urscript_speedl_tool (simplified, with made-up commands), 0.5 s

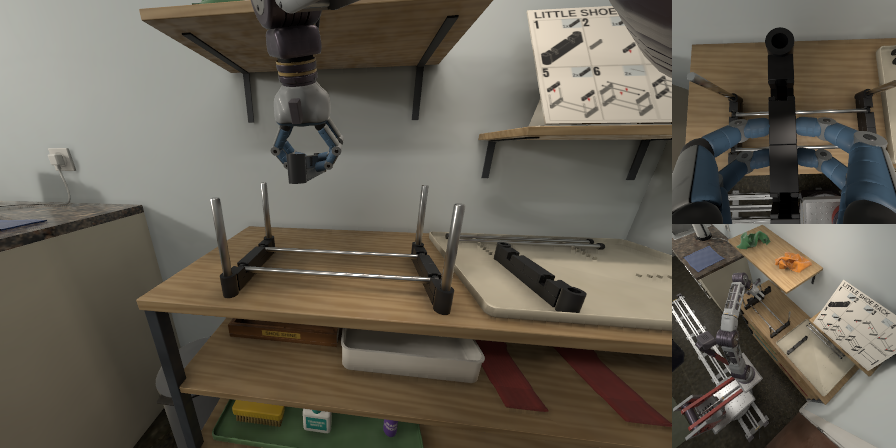R -49 30 469, 6 90 43, 99 -1 -13, 21, tips 18 -19 129, 18 18 130, -18 18 130, -18 -19 129. Base. Head 7 18. Camera 271, 0 31 95, 100 0 0

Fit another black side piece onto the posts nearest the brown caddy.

speedl(in_tool([-0.004, -0.172, 0.003, 0.00, 0.00, 0.00]), a=5)
rq_move(242)
set_thumb([0.000, 0.000, 0.000])
set_index([0.000, 0.000, 0.000])
set_middle([0.000, 0.000, 0.000])
set_ring([0.000, 0.000, 0.000])
set_base([0.000, 0.000, 0.000])
set_head([0.00, 0.00])
